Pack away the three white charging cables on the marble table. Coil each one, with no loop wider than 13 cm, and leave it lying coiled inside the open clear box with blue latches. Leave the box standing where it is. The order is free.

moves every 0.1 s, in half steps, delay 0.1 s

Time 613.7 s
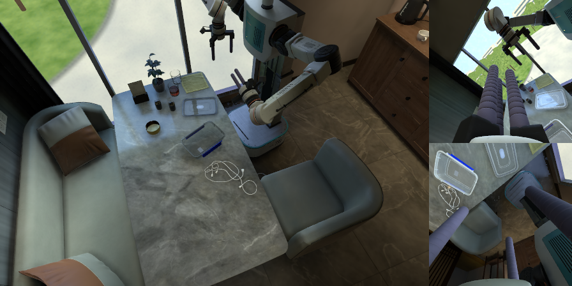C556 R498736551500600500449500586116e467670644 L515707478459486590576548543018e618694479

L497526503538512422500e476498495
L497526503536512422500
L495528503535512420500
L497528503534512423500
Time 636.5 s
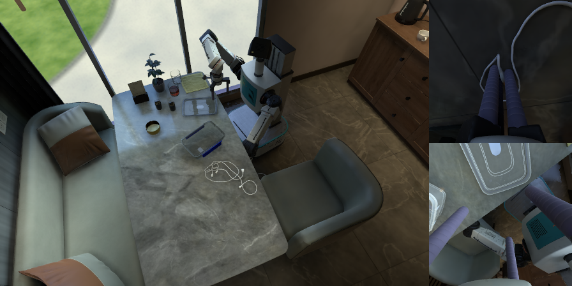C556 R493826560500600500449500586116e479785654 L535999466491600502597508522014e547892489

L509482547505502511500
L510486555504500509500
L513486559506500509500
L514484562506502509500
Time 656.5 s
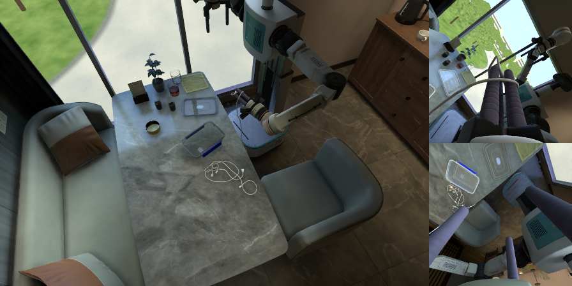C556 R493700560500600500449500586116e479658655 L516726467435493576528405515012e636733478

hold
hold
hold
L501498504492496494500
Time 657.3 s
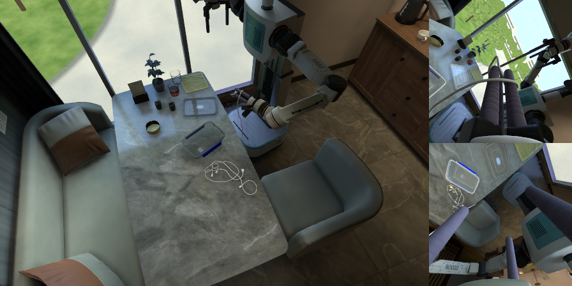C556 R493700560500600500449500586116e479658655 L515726466429508570515405526012e638738479

L498502498474470467500
L499498496474466469500
L499498494477464470500
L500498492477464470500
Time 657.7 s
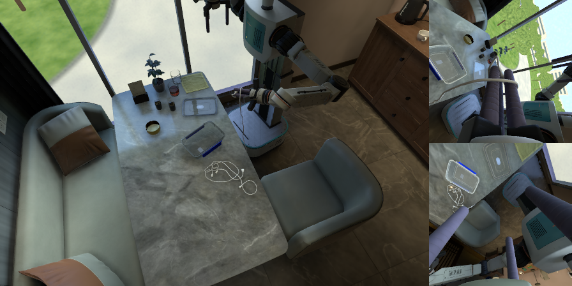C556 R493700560500600500449500586116e479658655 L515727465421536549485411543012e642741482

L502498491480460468500
L501498494485454469500
L501498494485452469500
L504496491487450470500
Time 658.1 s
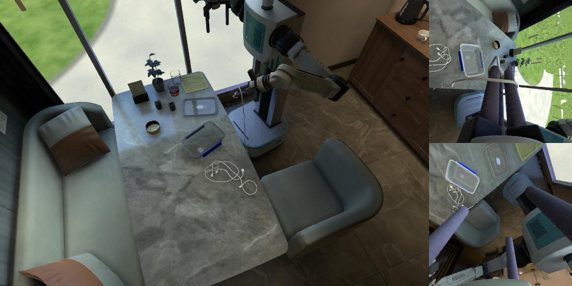C556 R493700560500600500449500586116e479658655 L515727463422560516451424544012e643740482

L504494491492448475500
L505494493495448479500
L505494493498448480500
L505494495498446484500
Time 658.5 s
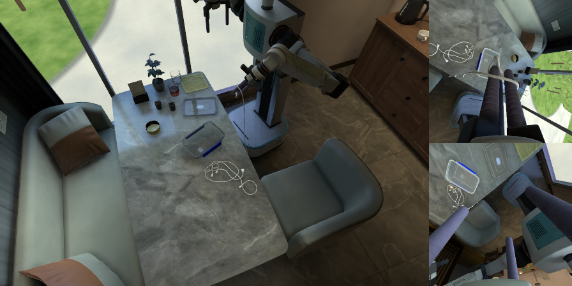C556 R493700560500600500449500586116e479658655 L516726460434574484425438523012e640733480

L505494497499444486500
L505494497501444487500
L507494496502444489500
L508498500502444491500
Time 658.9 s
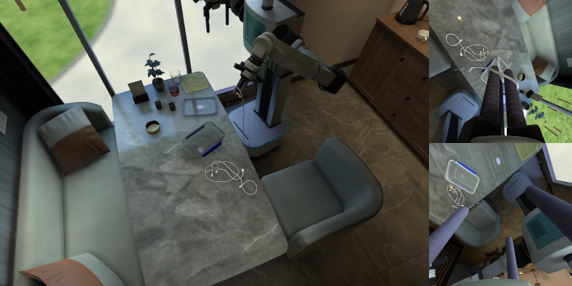C556 R493700560500600500449500586116e479658655 L517725458454580461416446489012e633722477

L511502504503444493500
L511504504503444493500
L512506506503442493500
L512512509501442494500
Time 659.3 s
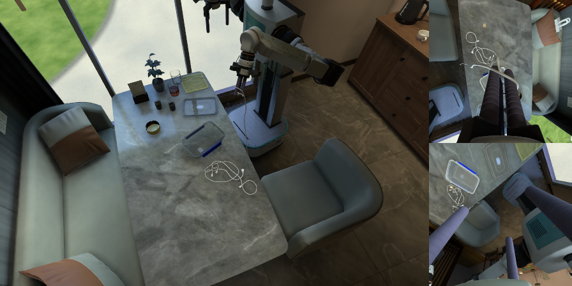C556 R493700560500600500449500586116e479658655 L519726458479582447426452453012e624709476

L513516513501442494500
L514518515501440496500
L517522519503436495500
L519526522503430495500e438418535
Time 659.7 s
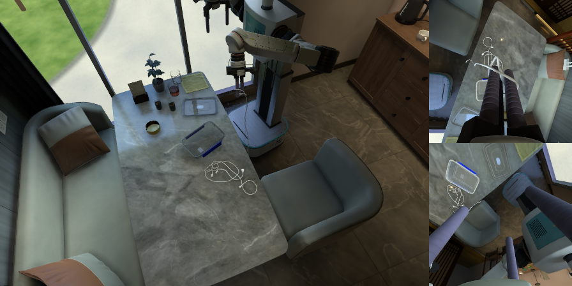C556 R492700560500600500449500586116e479658655 L521731460508583445452455425012e614693480

L518528525503424495500e432418542
L516530527503420495500e425422548
L514530527505416497500e421434549
L511532528506410499500e418448545
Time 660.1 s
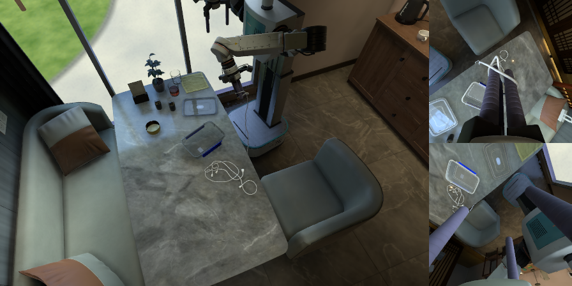C556 R492700560500600500449500586116e479658655 L525738465540583462501458409012e600674489

L506530527506404499500e415464542
L498526525508400500500e419478533
L489522523509398502500e431492522
L484520520507400505500e449502510
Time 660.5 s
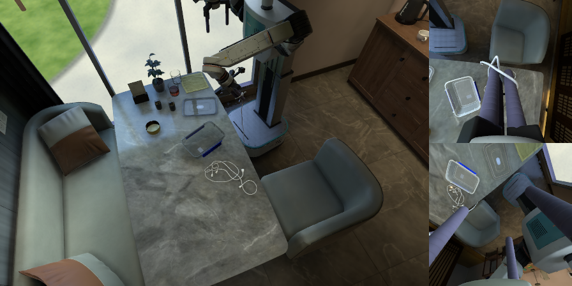C556 R492700560500600500449500586116e479658654 L525744470555584504563461433012e583665499

L482518519507400505500e471510500
L481508515511400504500e491512490
L481498508515400503500e510514481
L483484498523402503500e531518473
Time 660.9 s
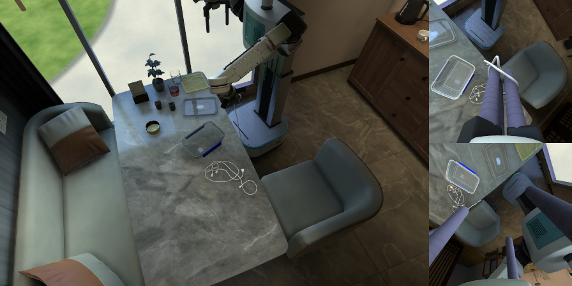C556 R492700560500600500449500586116e479658655 L521748472533583545594466494012e577666500

L483468489532404505500e548524467
L486456483543414511500e568536456
L487452480555424518500
L490454482563438527500
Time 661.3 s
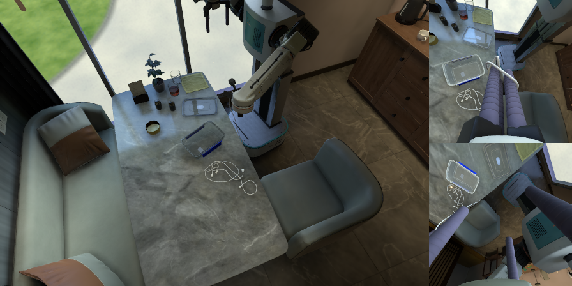C556 R493700560500600500449500586116e479658655 L517741469486566574580463547012e588670493

L491458486565450534500
L491460490566460536500
L492462492567468534500
L494466491558476530500e550578468
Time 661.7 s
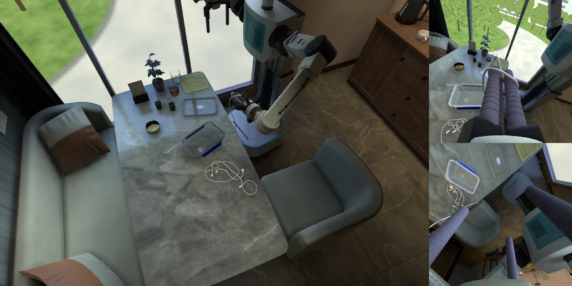C556 R493700559500600500449500586116e479658655 L515732464447516583571455554012e608685483

L499476494540486522500e525550482
L500486500523492513500e510528490
L501492504
hold
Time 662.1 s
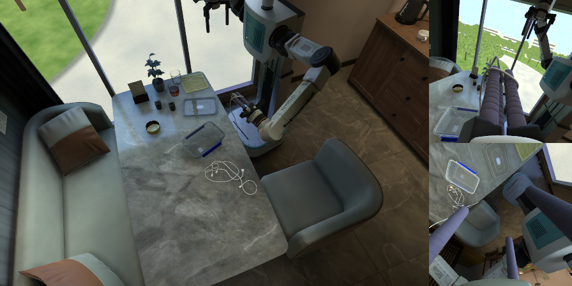C556 R492700560500600500449500586116e479659655 L514728462438486577572450548012e616696479

hold
L501498504
hold
hold
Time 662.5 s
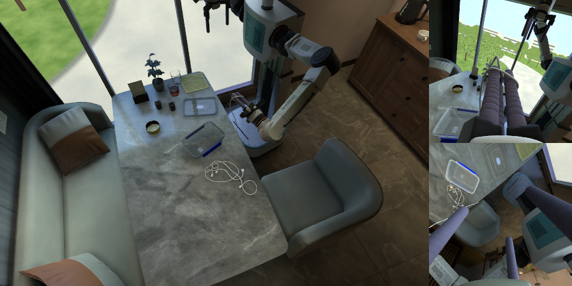C556 R493700560500600500449500586116e479658655 L514728462438486577572450549012e617696479

hold
hold
L501496506500500510500
L501494504498496525500
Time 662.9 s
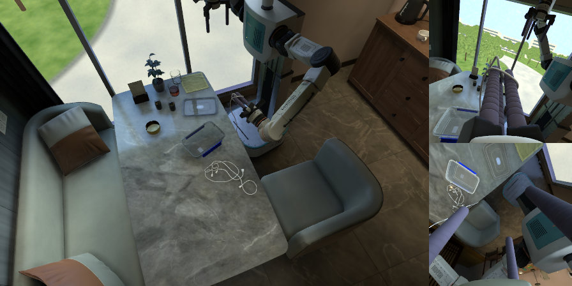C556 R493700560500600500449500586116e479658655 L514728463438485577573451549012e617696479

L502496502492490545500
L503494503483486561500
L503494503470480568500e521566485
L501494504460474569500e532578489
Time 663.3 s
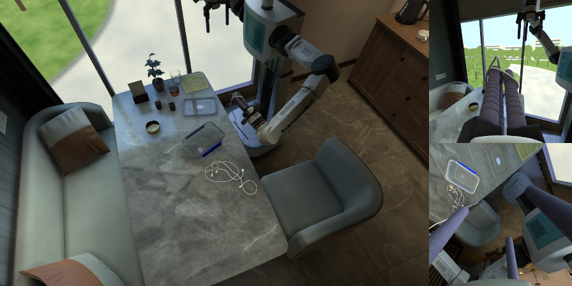C556 R493700560500600500449500586116e479658655 L514727463441470575580486558012e619705476

L503496505453472566500e531576493
L503498505446472561500e526564498
L503498503440472559500e518546500
L503500503435474558500
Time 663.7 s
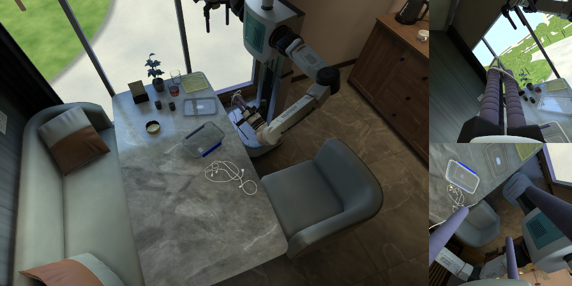C556 R493700560500600500449500586116e479658655 L514727463441469575559547566012e626721475

L501500504431476557500
L499498506431480557500
L501498506431484557500
L501500506433486558500
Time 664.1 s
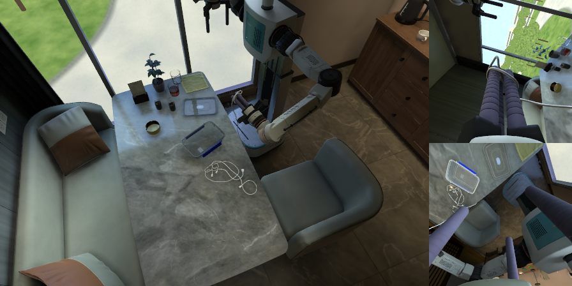C556 R493700560500600500449500586116e479658655 L514728463439482577518592535012e629724475

L501498506438488559500
L501500504440490561500
L501498504444492562500
L501498504448492561500
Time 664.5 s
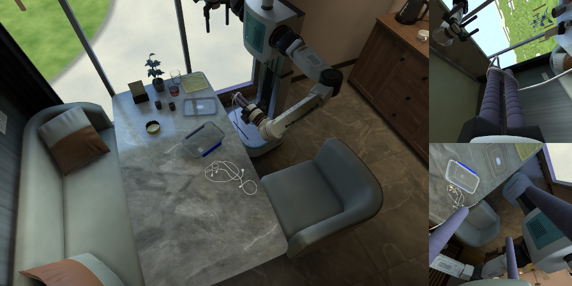C556 R493700560500600500449500586116e479658655 L514728462438491578472595489012e630725475

L501498506451492562500
L501498506451492562500
L503496503451492562500
L503496503451494562500
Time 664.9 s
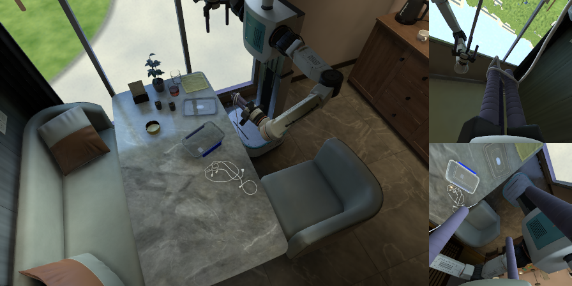C556 R493700560500600500449500586116e479658655 L514728463438491578435561455012e630726475

L501498504451494562500
L499496504451492562500
L501496504449492563500
L503498505449494563500
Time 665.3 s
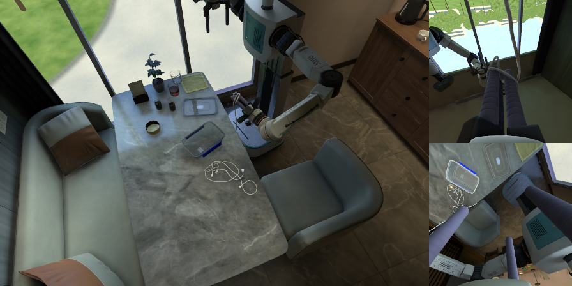C556 R492700560500600500449500586116e479658655 L514728462438491578422505438012e630726475

L501498506451494562500
L501498504451492562500
L501496504451492562500
L501496504451494562500
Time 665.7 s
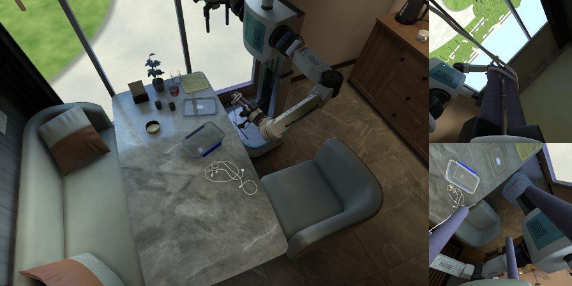C556 R493700560500600500449500586116e479658655 L514728462438491578437446444012e630727475

L501498506451494562500
L501498504449492565500
L501496504449492565500
L503496503451492562500
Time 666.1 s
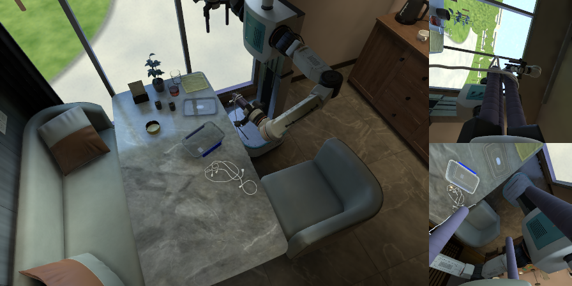C556 R493700560500600500449500586116e479658655 L514728462438491578477407471012e630727475

L503498503451492562500
L501498506454494558500
L501496506467496542500
L501496504479498525500
